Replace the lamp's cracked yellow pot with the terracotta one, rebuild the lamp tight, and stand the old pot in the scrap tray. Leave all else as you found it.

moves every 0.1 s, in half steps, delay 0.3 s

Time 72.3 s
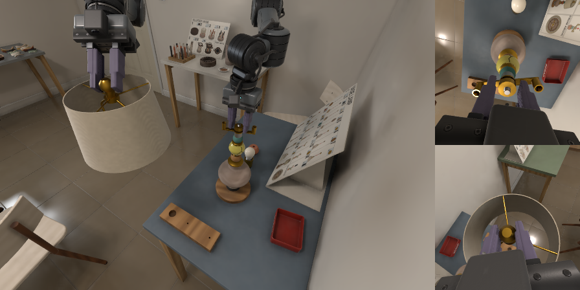C543 R448544334504569428400499494026e423530458 L517592367500600500587501451036e542529447

L500500500500496500500
L499500499500472500500
L499498499500444500500
L499498499500418500500
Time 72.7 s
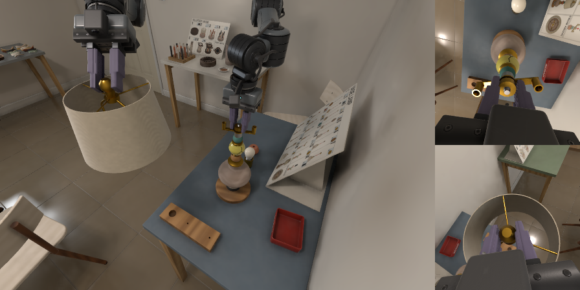C543 R448544334504569428400499494026e423530458 L517592367500600500588501452026e542529447

L499498499500400500500
L499498499501392499500
L500498500501388499500
L500498500500388500500
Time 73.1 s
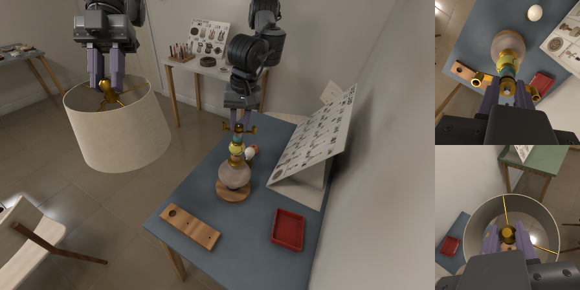C543 R448544334504569428400499494026e423530458 L517592367499600500600500508026e540532451

L500498500500390500500
L500498500501390499500
L500498500501390499500
L500498500500390500500
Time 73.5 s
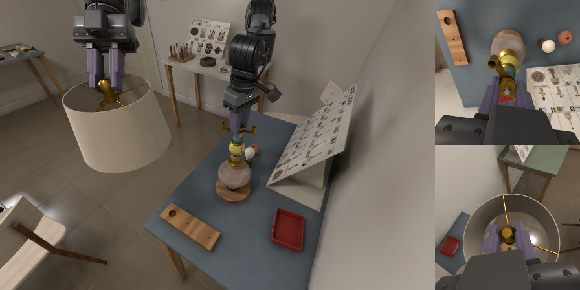C543 R448544334504569428400499494026e423530458 L517592367499600500560500580026e538535454

L500498500500390500500
L500498500501388499500
L500498500501390499500e483488491
L500498500500390500500
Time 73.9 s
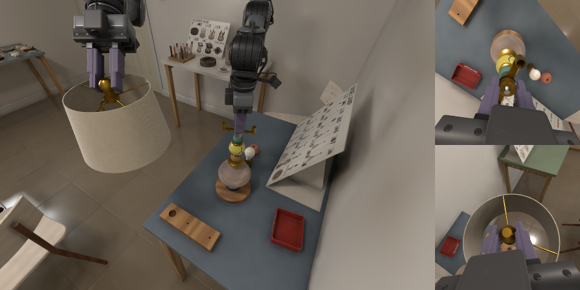C543 R448544334504569428400499494026e423530458 L517592367500600500480500598026e536536456

L500498500501390501500
L500498500501390501500
L500498500500392500500
L500498500501392501500
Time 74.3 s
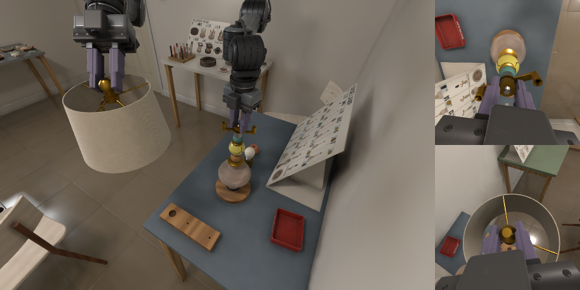C543 R448544334503569428400499494026e423530458 L517592367500600500408500540026e533534454

L500498500501390501500
L500498500500390500500
L500498500500390500500
L500498500501390501500
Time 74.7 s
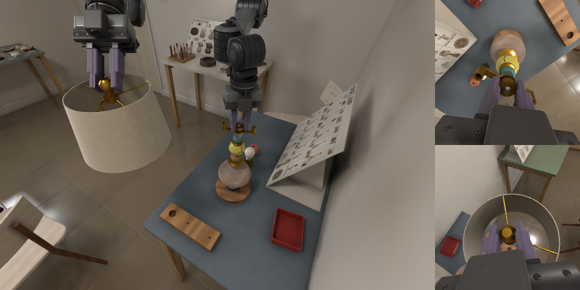C543 R448544334503569428400499494026e423530458 L517592367500600500405500468026e528528450

L500498500501394501500
L500498500500410500500
L499498499500432500500
L500496500500462500500
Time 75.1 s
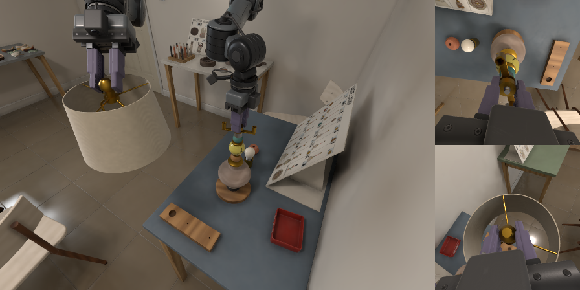C543 R448544334504569428400499494026e423530458 L517592367499600500460500408026e523521446

L500492500
hold
L499498499500500500500
hold
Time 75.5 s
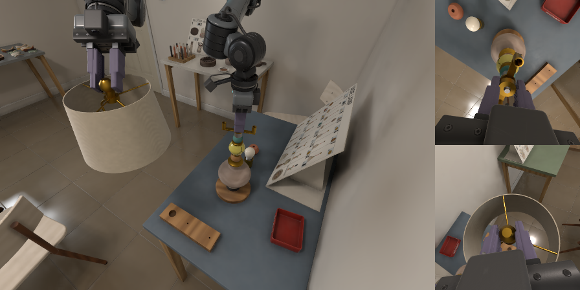C543 R448544334504569428400499494026e423530458 L517591367499600500492500400026e522518445

hold
L500500500500500500524
hold
hold
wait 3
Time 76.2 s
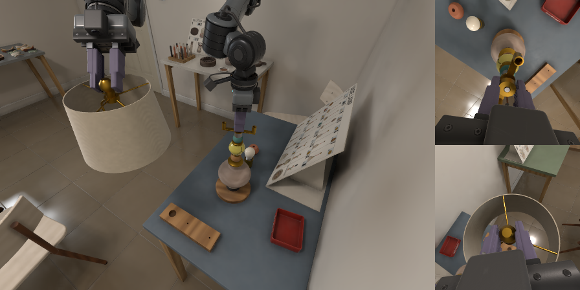C543 R448544334504569428400499494026e423530458 L517591367500600500492500400026e522518445

hold
hold
L501500499500504500500
L501500499500516500500
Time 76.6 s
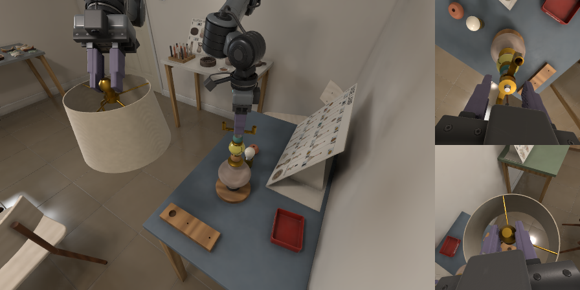C543 R448544334504569428400499494026e423530458 L517591367500600500492500400050e522518445

L500502500500526500500
L500514500500520500500
L500528500500510500500
L500540500
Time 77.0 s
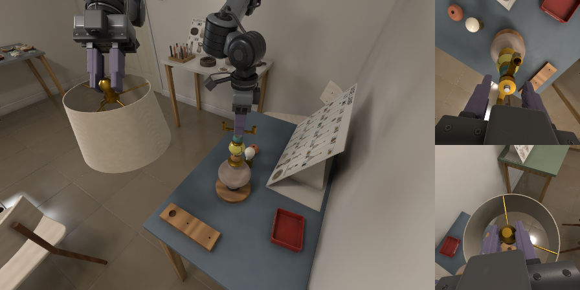C543 R448544334504569428400499494026e423530458 L517591367500600500484500401050e522519445

L499546499
L500544500
L500536500
L500522500
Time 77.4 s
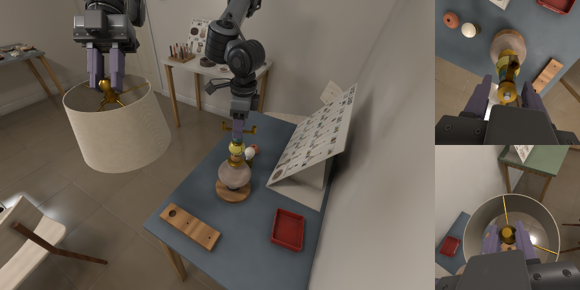C543 R448544334504569428400499494026e423530458 L517598367500600501477501403050e523520445

L499506499
hold
hold
L500500500500500500468
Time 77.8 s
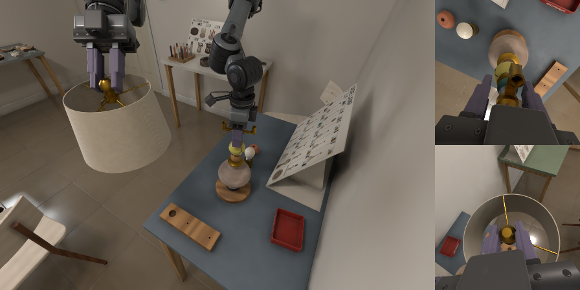C543 R448544334504569428400499494026e423530458 L517604367500600500477500403050e523520445

hold
hold
hold
hold
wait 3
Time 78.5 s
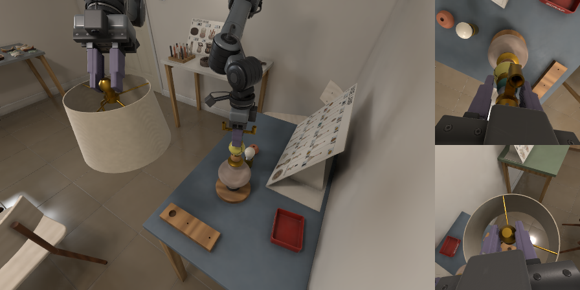C543 R448544334504569428400499494026e423530458 L517604367500600500477500403031e523520445

L500494500
L500470500
L499444499
L501424499
L504420499e507494493
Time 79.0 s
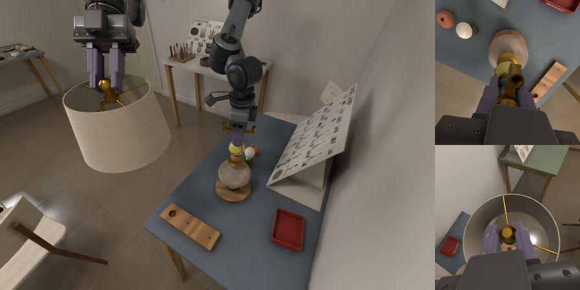C543 R448544334504569428400499494026e423530458 L517603367500600500477500403030e523520446

L511440500e518506496
L523470506e530518502
L546508516501498499500e544542516
L563540525500496500500e552564536
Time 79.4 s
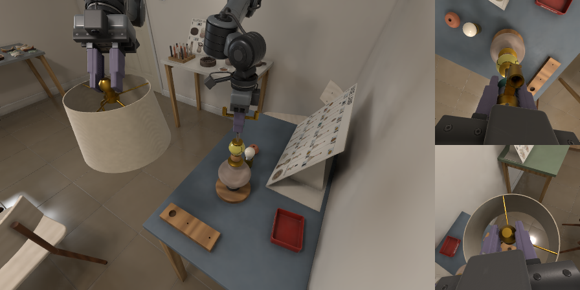C543 R448544334504569428400499494026e423530458 L517588367499600500477500403030e524520445

L566564539e543568547
L560572545500500500500e526560550
L553578549
L550580555500502500500
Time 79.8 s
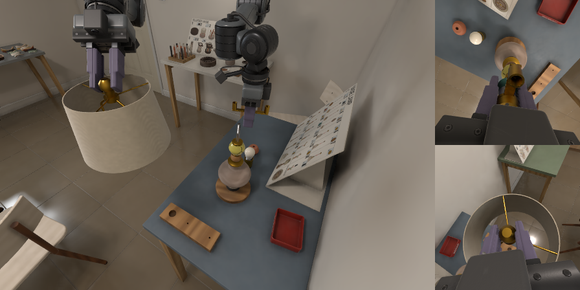C543 R448544334504569428400499494026e423530458 L530594373500600500479500402030e533532452

L546580559500504500500
L540578561499504499500
L537576564499504499500
L534576567500506500500
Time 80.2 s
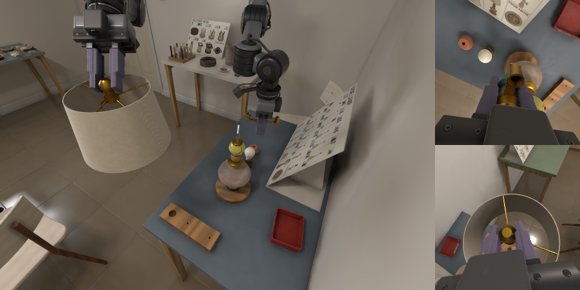C543 R448544334504569428400499494026e423530458 L540609383499600501478500402030e536543464

L534574570500506500500
L534570573500506500500
L531568575500506500500
L533568577499506499500
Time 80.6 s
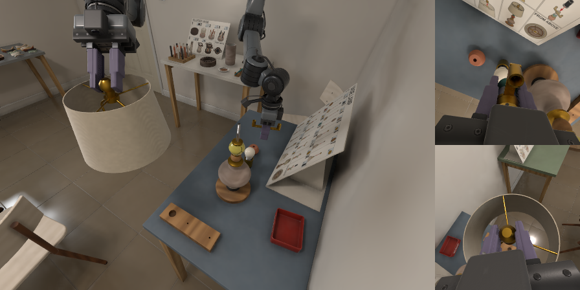C543 R448544334504569428400499494026e423530458 L548626398500600500474500403030e534551478

L533566580500506500500e499518568
L534562581500506500500e509518572
L537556581500506500500e507514568
L537554584500506500500e507510565
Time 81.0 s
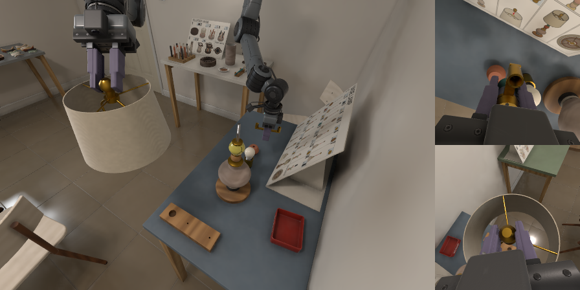C543 R448544334504569428400499494026e423530458 L556644417500600501469500405030e532555493

L540550584499506499500e508508562
L544546586500506500500e503504555
L544538580500504500500
L540530567500504500500
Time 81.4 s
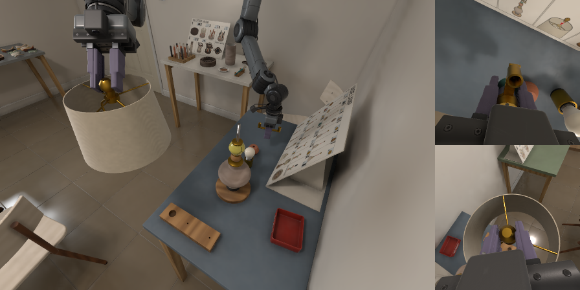C543 R448544334504569428400499494026e423530458 L564655433500600501465501406030e534558507

L526526541
L512526516
L503516503
hold
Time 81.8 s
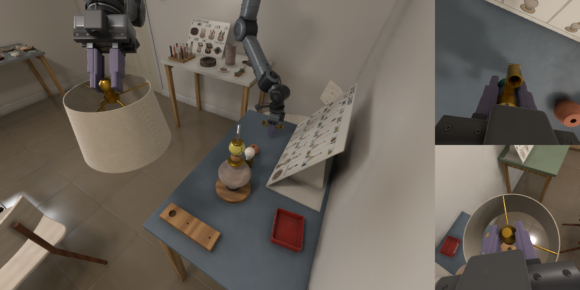C543 R448544334504569428400499494026e423530458 L573663450500600501462501408030e535558514

L500498500
hold
hold
hold
